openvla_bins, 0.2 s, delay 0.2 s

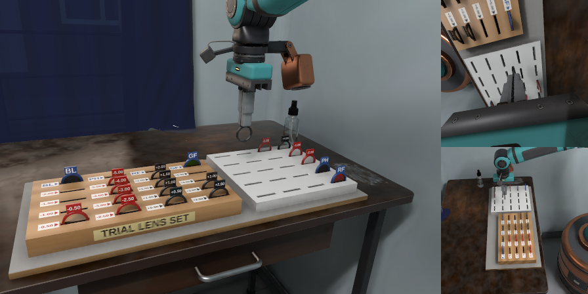R 52 -58 724, -4 93 36, -41 -34 85, 2. Camera 338, 4 -94 -35

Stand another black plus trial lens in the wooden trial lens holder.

107 134 116 128 128 128 0
